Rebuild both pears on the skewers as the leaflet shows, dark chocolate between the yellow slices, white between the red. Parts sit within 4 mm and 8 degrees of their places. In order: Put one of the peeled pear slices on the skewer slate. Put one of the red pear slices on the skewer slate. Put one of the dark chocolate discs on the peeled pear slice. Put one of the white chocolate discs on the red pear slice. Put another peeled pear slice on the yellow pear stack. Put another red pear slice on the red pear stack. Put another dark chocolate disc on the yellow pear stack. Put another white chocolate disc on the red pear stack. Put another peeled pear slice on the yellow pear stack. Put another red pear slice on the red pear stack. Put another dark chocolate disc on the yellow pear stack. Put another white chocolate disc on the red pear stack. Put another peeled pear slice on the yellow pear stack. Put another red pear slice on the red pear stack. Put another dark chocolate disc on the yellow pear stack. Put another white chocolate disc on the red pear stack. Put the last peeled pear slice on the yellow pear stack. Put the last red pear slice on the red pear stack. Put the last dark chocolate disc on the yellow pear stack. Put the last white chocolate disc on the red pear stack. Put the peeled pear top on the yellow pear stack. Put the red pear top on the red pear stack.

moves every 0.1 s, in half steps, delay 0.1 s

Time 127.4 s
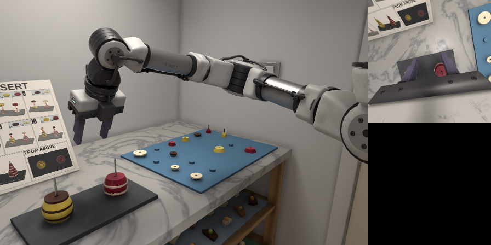C515 R445552403468590530568500573056e539516429

R534528605
R532532603
R532536603
R532538603
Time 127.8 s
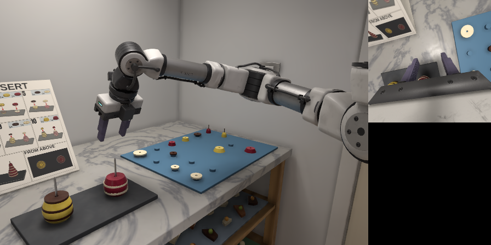C515 R451558424468590530568500573056e552520437

R532542601
R532546599
R531550595
R529554591
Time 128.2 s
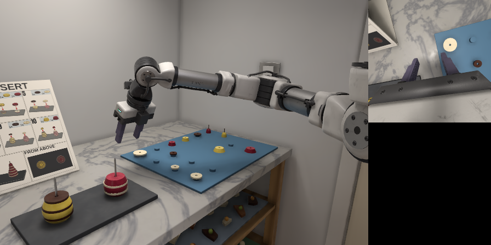C515 R458568447468590530568500573056e566528441

R524552576
R519548562
R513540539
R508530523
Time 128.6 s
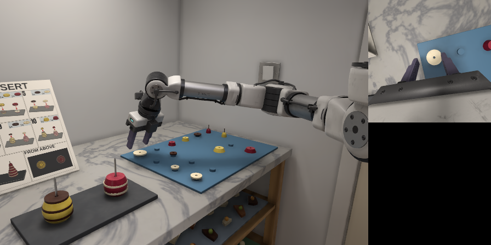C515 R462577460468590530568500573056e571532442

R503516508
hold
hold
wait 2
R498506500
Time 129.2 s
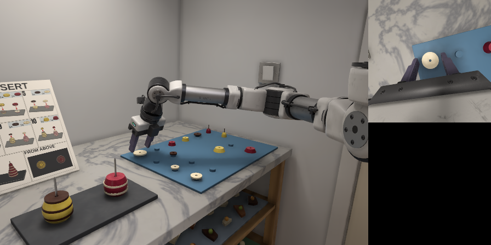C515 R463580462468590530568500573056e572534442

R498512500
R498516500
R500516500
R500512500
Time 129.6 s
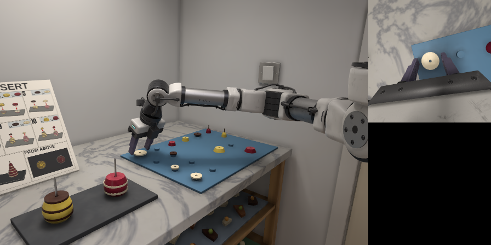C515 R462582462468590530568500573056e572535442

R500506500
R500502500
R500502500500500500485
hold
